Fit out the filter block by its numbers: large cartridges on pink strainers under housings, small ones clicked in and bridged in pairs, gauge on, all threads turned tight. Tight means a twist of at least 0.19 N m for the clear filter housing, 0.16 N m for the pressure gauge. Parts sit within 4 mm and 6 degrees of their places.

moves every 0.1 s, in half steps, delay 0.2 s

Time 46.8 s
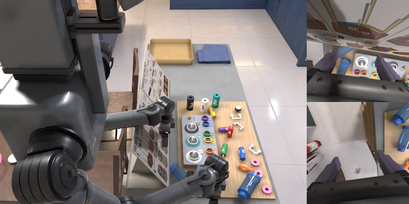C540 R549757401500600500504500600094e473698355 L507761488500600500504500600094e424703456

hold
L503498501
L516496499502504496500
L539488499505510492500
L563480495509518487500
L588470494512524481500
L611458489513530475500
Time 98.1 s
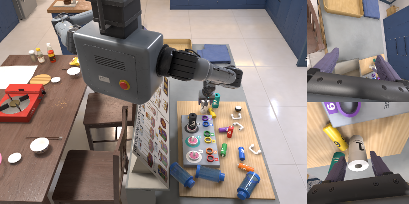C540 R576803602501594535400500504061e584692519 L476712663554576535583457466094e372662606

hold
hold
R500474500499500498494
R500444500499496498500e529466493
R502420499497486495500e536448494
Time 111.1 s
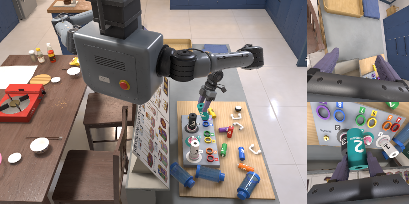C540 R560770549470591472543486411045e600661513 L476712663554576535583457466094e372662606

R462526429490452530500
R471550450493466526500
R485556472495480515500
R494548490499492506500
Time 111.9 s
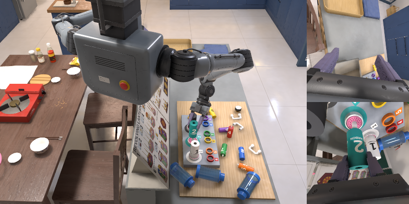C540 R547782527465576446584500446045e593671522 L476712663554576535583457466094e372662606

R503504501
R506510501
R503512501
R500514500
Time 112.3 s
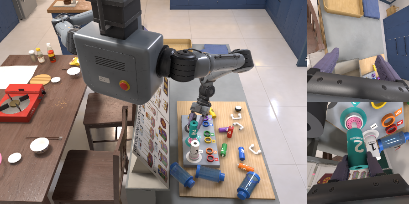C540 R548782527465577446584500446045e593671522 L476712663554576535583457466094e372662606

R500524500
R500534500e487530499
R501536502e486532497
R500530500502500499500
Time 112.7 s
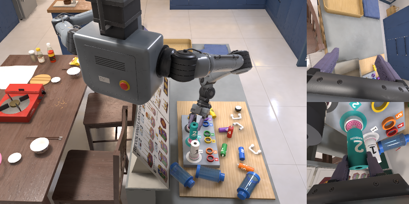C540 R548786527465576446584500446045e592674523 L476712663554576535583457466094e372662606

R501518502
R501506502
hold
hold
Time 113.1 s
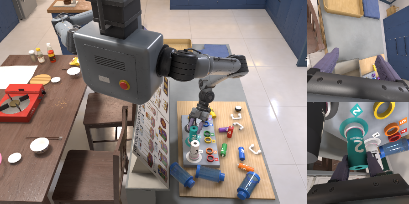C540 R548792527466577446584500446045e589679523 L476712663554576535583457466094e372662606

R501500502500500500511
hold
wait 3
R500500500
hold
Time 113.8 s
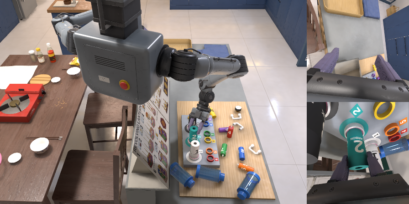C540 R548792527465577446584500446053e589679523 L476712663554576535583457466094e372662606

hold
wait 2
R504476507
R511450514
R526432519500508496500
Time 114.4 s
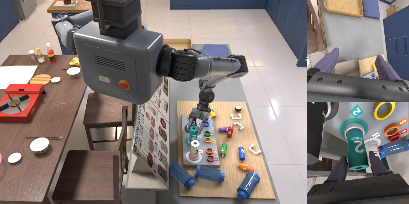C540 R549792527465577446584500446056e589679523 L476712663554576535583457466094e372662606

R537428514495520492500
R546442502489538483500
R548460491485556476500
R549478476479568475500
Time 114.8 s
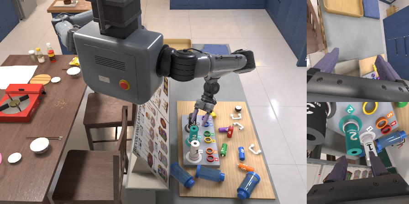C540 R555777531464577448578494437056e595670520 L476712663554576535583457466094e372662606

R550490466477574474528
R545500459474576474500
R543506456471578476500e519494426
R539510454470578479500
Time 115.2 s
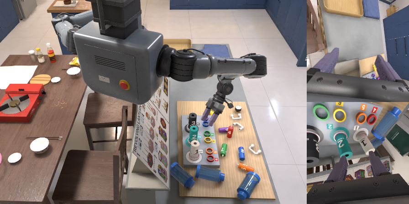C540 R566773525454578458533471410056e603667504 L476712663554576535583457466094e372662606

R538510452468576480500
R536510449466576484500
R534510450464576485500
R533510448462576489500
